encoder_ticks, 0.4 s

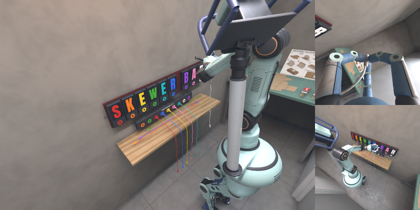R joints -2 -15 139 69 -81 9, 342 -219 1330, 38 -91 16, -78 -23 58, 6, tips 0 -13 132, 9 5 132, -9 6 132. Torso joints 271. Base. Camera -244 711 1661, 68 -47 -56, -62 -78 -10
2023,1873,3629,2836,1124,2151,6,0,-13,132,9,5,132,-9,6,132,271,0,0,2048

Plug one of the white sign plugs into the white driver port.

2029,2013,3654,2826,1138,2235,11,-1,7,114,-11,-8,112,14,-12,104,271,0,0,2048
